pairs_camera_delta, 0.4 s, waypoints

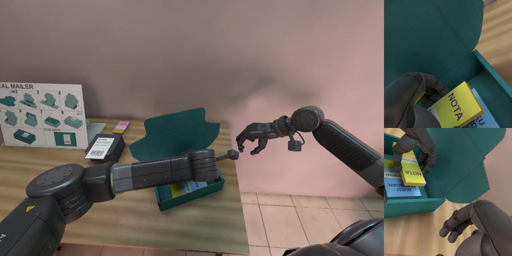R 209 83 610, -8 71 70, -89 -36 26, 24, tips 15 27 124, 24 67 126, 6 66 125, -10 40 66, -21 39 59. L 4 162 603, -1 73 68, 33 64 -69, 52, tips 17 -26 123, 22 -93 124, 2 -93 125, -15 -92 124, -28 -103 103. Base. Camera 612, 0 -73 -68

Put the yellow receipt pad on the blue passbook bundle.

R: position x=-1 y=+0 z=+0 grip=-1 thumb thumb_x=+0 thumb_y=+1 thumb_z=+0 index index_x=+0 index_y=+0 index_z=+0 middle middle_x=+0 middle_y=+0 middle_z=+0 ring ring_x=+0 ring_y=+0 ring_z=+1 little little_x=+0 little_y=+0 little_z=+0 | L: position x=-1 y=+37 z=+34 rotation rx=+0.1 ry=+0.2 rz=+0.5 grip=-15 thumb thumb_x=-1 thumb_y=-11 thumb_z=-3 index index_x=+0 index_y=+5 index_z=+0 middle middle_x=+0 middle_y=+4 middle_z=+0 ring ring_x=+0 ring_y=+6 ring_z=+0 little little_x=+0 little_y=-1 little_z=-1 | base forward=+0 left=+0 turn_left=+0.0
